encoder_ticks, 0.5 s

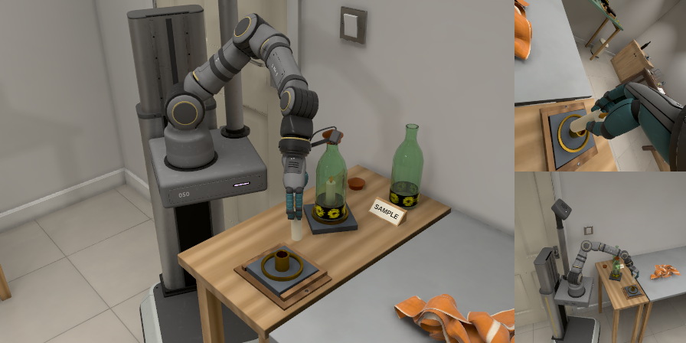R joints -79 44 -74 96 21 43 38, 533 140 158, 0 0 -100, 87 -50 0, 15, tips 13 24 104, 20 51 105, 5 52 105. Torso joints 501. Base. Camera 1392 -170 774, -84 23 -50, 28 96 -4
1151,2549,1203,3139,2292,2539,2483,15,13,24,104,20,51,105,5,52,105,501,0,0,2048

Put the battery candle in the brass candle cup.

1180,2538,1210,3196,2317,2475,2426,0,13,35,101,19,46,103,5,44,102,500,0,0,2048
